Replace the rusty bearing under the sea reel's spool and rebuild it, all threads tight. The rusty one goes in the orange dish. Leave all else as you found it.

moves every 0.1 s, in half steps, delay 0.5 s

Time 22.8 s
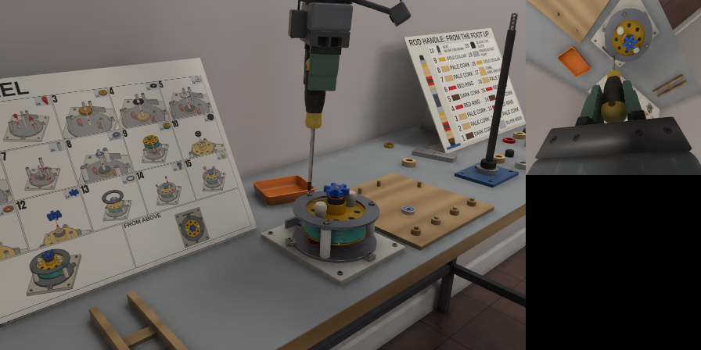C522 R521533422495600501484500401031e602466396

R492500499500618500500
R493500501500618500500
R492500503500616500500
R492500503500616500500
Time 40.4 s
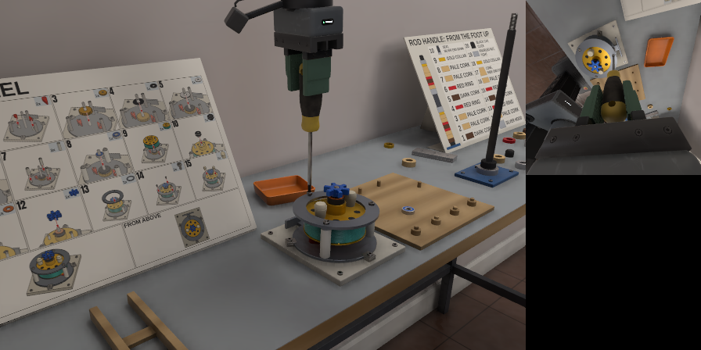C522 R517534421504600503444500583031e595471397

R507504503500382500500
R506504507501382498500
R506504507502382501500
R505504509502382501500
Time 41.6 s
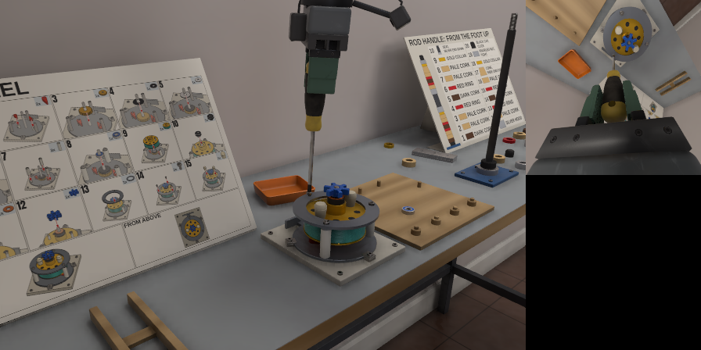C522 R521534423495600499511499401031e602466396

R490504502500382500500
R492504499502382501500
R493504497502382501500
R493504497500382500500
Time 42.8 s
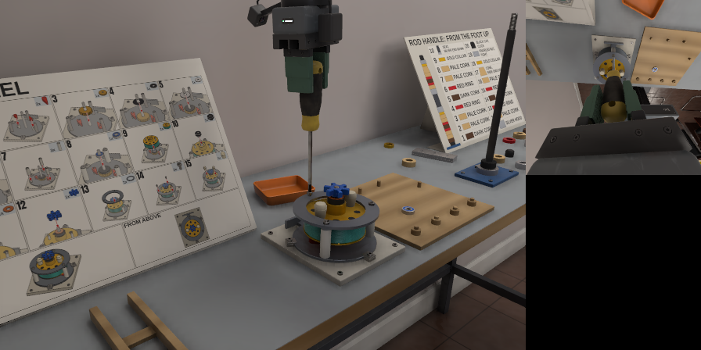C522 R517534423504600497558500581031e594472399

R501466498500570500500
R500476496500594500500
R499484491500604500500
R500488489500606500500
R501490487498606499500
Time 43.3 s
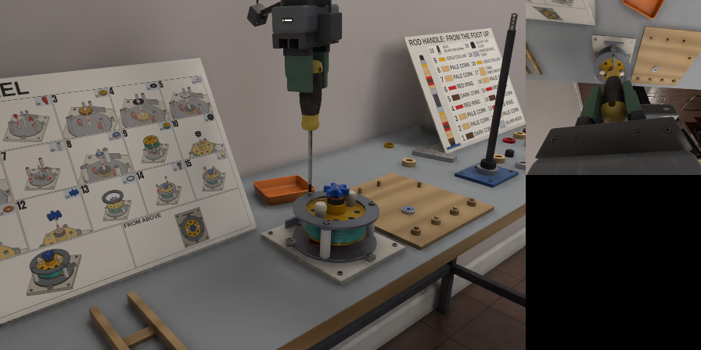C522 R517533423504600497562500578031e594472399

R502492486498606499500
R501494481500606500500
R502496479500604500500
R502498479500604500500
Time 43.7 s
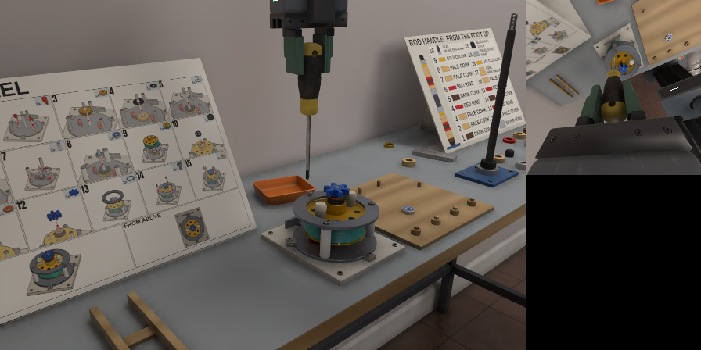C522 R517527422501600495599500515031e597470398

R502498479498606499500
R502498479498606499500
R503498477500606500500
R503500477500606500500
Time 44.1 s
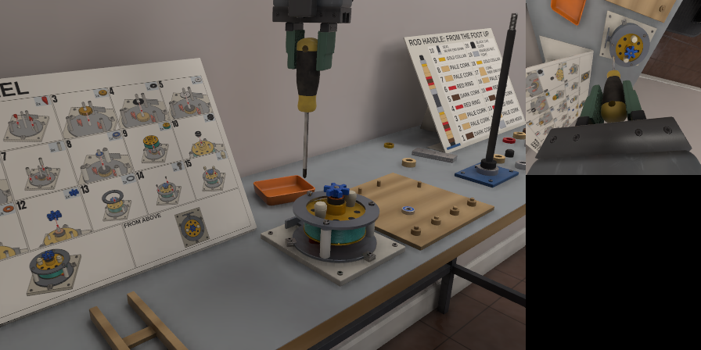C522 R517526419497600496585500448031e599468396

R505498478498606499500
R504498480498606499500
R502498479500606500500
R503500477500606500500
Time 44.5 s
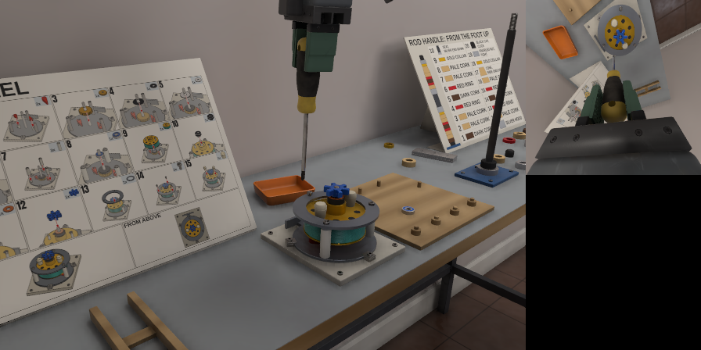C522 R517526414495600499513500401031e602466393

R505500478500606500500
R505498478500606500500
R505498478498606499500
R504500480498606499500
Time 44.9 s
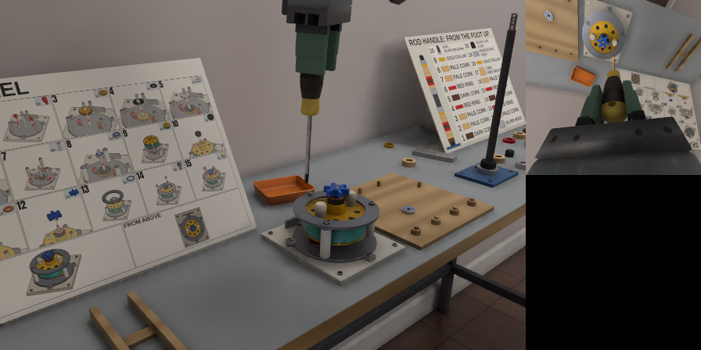C522 R518525410496600503445500416031e602465391

R502500479500606500500
R504502480500606500500
R504506484500606500500
R503510488500606500500
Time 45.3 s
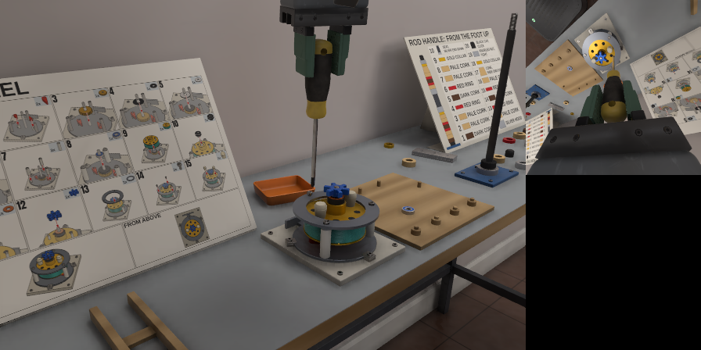C522 R519525404500600505400500491031e602465389

R501514492500602500500
R500520494500582500500
R501522498500560500500
R500514500500532500500
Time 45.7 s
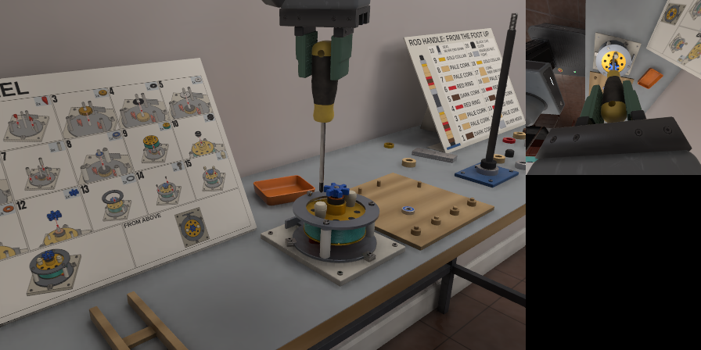C522 R520526400504600504424500565031e601465388

hold
R500500500500502500500
hold
hold
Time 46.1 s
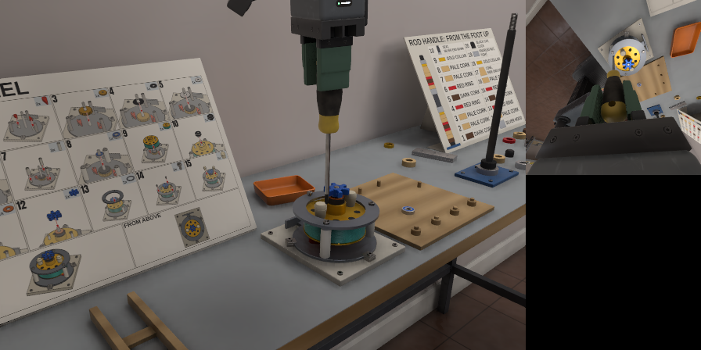C522 R520529398505600501477500597031e600466388

hold
hold
R500510500
R500520500
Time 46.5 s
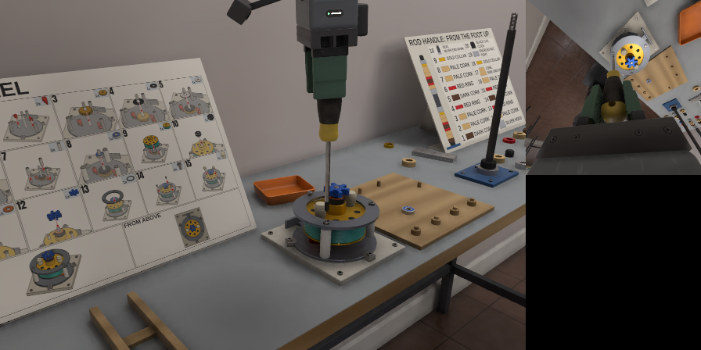C522 R520531398505600501491500600031e600466388

R500522500
R502516501
R502510501
hold
hold
